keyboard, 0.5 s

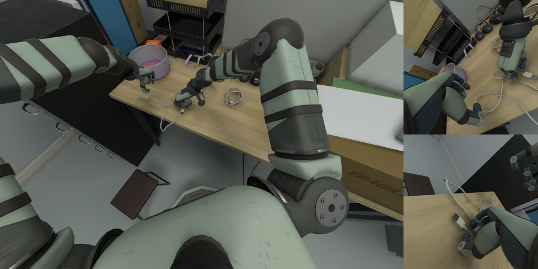R -93 531 440, -4 100 -1, -100 -3 9, 11, tips 14 23 91, 15 56 92, 5 37 62, -8 34 55. L -212 405 440, 0 100 -2, -22 -2 -97, 22, tips 14 -15 90, 13 -63 91, 5 -36 62, -8 -34 55. Camera 1282, 0 88 48, 100 0 0

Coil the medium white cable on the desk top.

R> f5 x5 thumb 1 4 0 index 0 -4 0
